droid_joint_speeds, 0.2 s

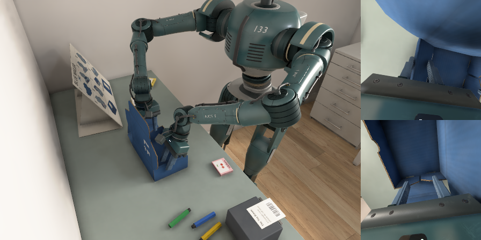R joints 84 33 -105 89 86 -69 -24, 485 -138 71, 1 5 -100, 99 -14 1, 59. L joints 84 19 -112 88 64 -55 72, 524 41 57, 35 -10 -93, -17 -99 4, 35. Torso joints 454. Base. Camera 886 565 770, -49 -60 -63, -77 64 0

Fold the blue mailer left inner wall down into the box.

[0.01, -0.01, -0.01, -0.01, 0.00, -0.02, -0.03, 0.50, -0.15, 0.11, -0.21, 0.46, -1.61, -0.02, 1.14, 0.77, 0.000, 0.000, 0.000, 0.00]
